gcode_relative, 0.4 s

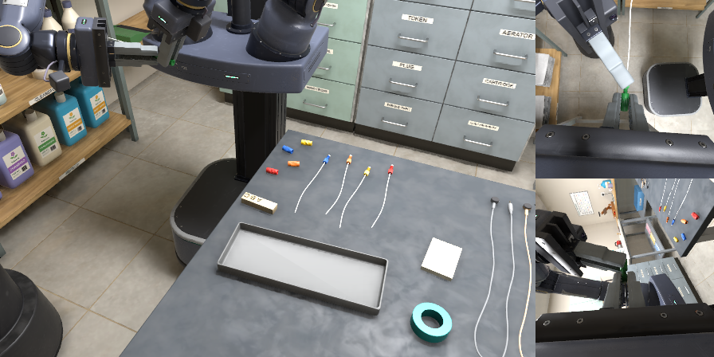R 474 43 1046, -53 84 -14, 2 -15 -99, 8. L 474 78 1050, -6 -47 -88, -99 13 0, 11. Camera 1110 507 1399, -71 -27 -65, -35 94 0

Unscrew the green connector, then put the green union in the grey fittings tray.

T1 G91 G1 X-2.1 Y0.0 Z3.5 A-9.3 B-38.8 C9.6 S0.0
T2 G91 G1 X0.0 Y0.0 Z0.0 A0.0 B0.0 C0.0 S0.0
